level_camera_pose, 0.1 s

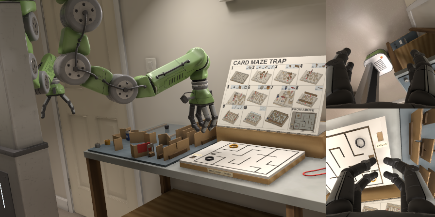R 118 338 1361, 1 100 -1, -60 1 80, 14, tips 18 -16 146, 18 14 145, -18 14 145, -18 -14 145. L -557 306 1834, 0 100 0, 97 0 23, 126, tips 18 74 147, 18 -74 147, -18 -74 147, -18 74 147. Base. Camera 462, -2 18 98, 99 10 0
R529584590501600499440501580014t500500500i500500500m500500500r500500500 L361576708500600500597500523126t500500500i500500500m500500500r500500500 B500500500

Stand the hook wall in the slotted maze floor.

R518585603500600500451500587006t500506498i500491497m500491497r500510497
